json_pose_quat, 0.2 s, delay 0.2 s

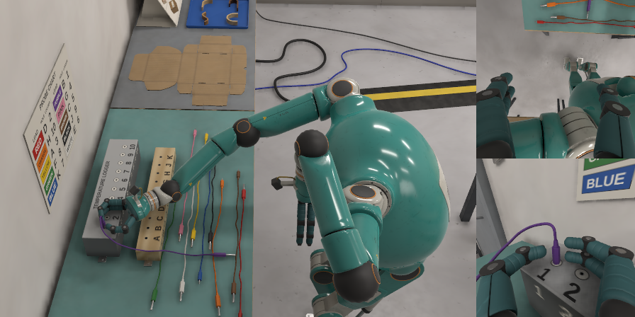R 792 137 114, 80 60 2, 60 -80 2, 24, tips 0 -21 129, 12 20 131, -12 20 131. L 224 291 350, 0 -1 -100, 0 -100 1, 126, tips 0 75 145, 12 -74 147, -12 -74 147. Base. Camera 348 1256 1449, 3 -73 -69, -100 -4 0
{"right": {"position": [0.792, 0.137, 0.114], "rotation": [0.219, -0.663, -0.226, -0.679], "gripper": 0.024, "thumb": [0.000, -0.021, 0.129], "index": [0.012, 0.020, 0.131], "middle": [-0.012, 0.020, 0.131]}, "left": {"position": [0.224, 0.291, 0.350], "rotation": [0.003, 1.000, 0.000, -0.001], "gripper": 0.126, "thumb": [0.000, 0.075, 0.145], "index": [0.012, -0.074, 0.147], "middle": [-0.012, -0.074, 0.147]}, "base": [0.000, 0.000, 0.000]}

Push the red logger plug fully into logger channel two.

{"right": {"position": [0.768, 0.118, 0.123], "rotation": [0.219, -0.664, -0.226, -0.678], "gripper": 0.023}}
